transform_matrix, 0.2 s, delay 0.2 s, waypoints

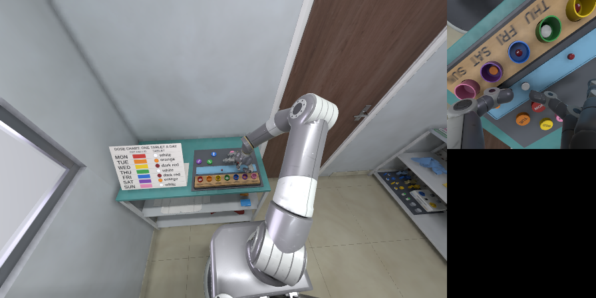R 578 -27 54, 7 8 -99, 64 76 10, 27, tips 0 -26 158, 30 124 157, 0 24 160, -30 124 157. Base. Camera 18 149 920, 65 -6 -76, -10 -100 0
matrix: -0.767 0.638 0.065 0.578 0.642 0.763 0.077 -0.027 -0.001 0.101 -0.995 0.054; gripper: 0.027; thumb: 0.000 -0.026 0.158; index: 0.030 0.124 0.157; middle: 0.000 0.024 0.160; ring: -0.030 0.124 0.157
base: 0.000 0.000 0.000

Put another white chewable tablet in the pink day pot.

matrix: -0.827 0.558 0.075 0.589 0.563 0.819 0.109 -0.018 -0.001 0.133 -0.991 0.048; thumb: 0.000 -0.027 0.158; index: 0.030 0.123 0.158
